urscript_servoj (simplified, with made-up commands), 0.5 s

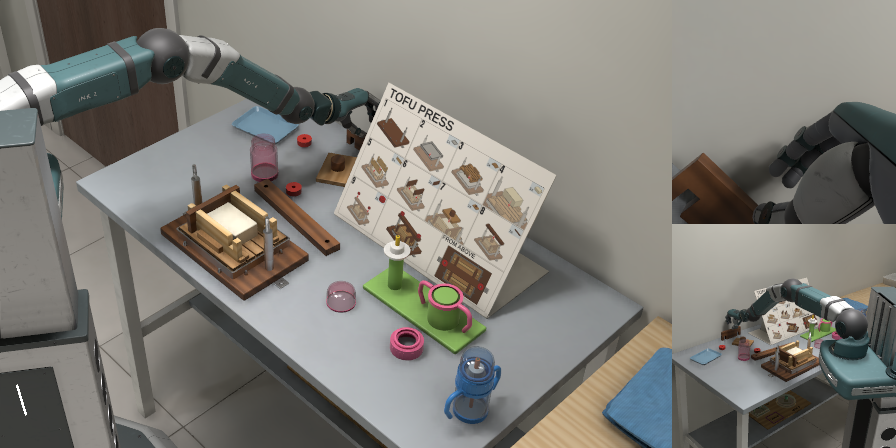R joints 64 80 53 -17 -8, 425 -736 879, 12 -46 -88, 48 -75 46, 26, tips 15 26 125, 21 67 125, 4 67 125. Torso joints 719. Base. Camera -1361 -337 2137, 75 -14 -65, -18 -98 1
servoj([1.1229, 1.3935, 0.9235, -0.3017, -0.1420])
rq_move(186)
set_thumb([0.015, 0.026, 0.125])
set_index([0.021, 0.067, 0.125])
set_middle([0.004, 0.067, 0.125])
set_torso([0.719])
set_base([0.000, 0.000, 0.0000])

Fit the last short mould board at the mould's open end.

servoj([1.1236, 1.4788, 0.8418, -0.3071, -0.1435])
rq_move(226)
set_thumb([0.015, 0.036, 0.125])
set_index([0.021, 0.059, 0.126])
set_middle([0.004, 0.060, 0.125])
set_base([0.000, 0.000, -0.0002])
